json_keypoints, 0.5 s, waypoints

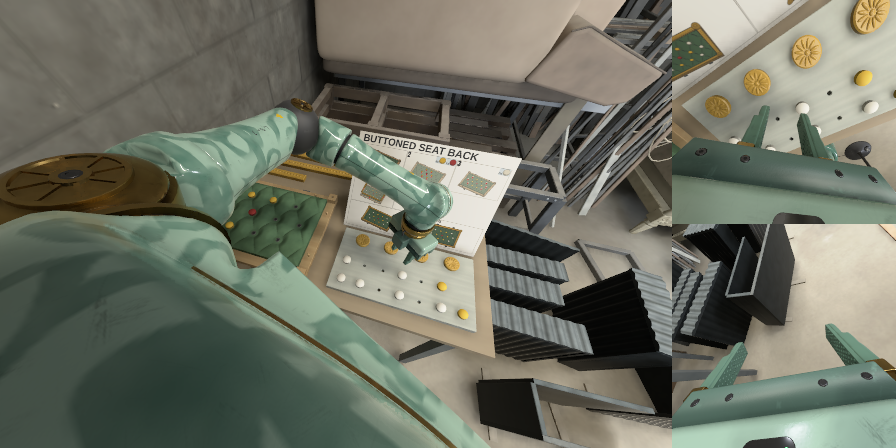R 77 -500 655, 64 -37 -68, -65 -74 -20, 110. L 420 116 940, 0 1 -100, -30 -95 -1, 40. Base. Head 43 54. Camera 86 49 1481, 43 40 -81, 68 -73 0
{"right": {"points": [0.9, -455.9, 736.3, 119.2, -452.7, 668.5, 35.2, -548.3, 641.9]}, "left": {"points": [420.5, 114.7, 1060.1, 410.8, 86.9, 940.0, 429.1, 144.2, 940.3]}, "base": [0.0, 0.0, 0.000], "head": [0.747, 0.949]}

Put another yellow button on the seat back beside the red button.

{"right": {"points": [0.8, -456.1, 736.1, 119.2, -452.8, 668.4, 35.3, -548.4, 641.7]}, "left": {"points": [447.1, -11.5, 1048.1, 438.0, -39.8, 928.0, 456.3, 17.5, 928.2]}, "base": [0.0, 0.1, 0.000]}
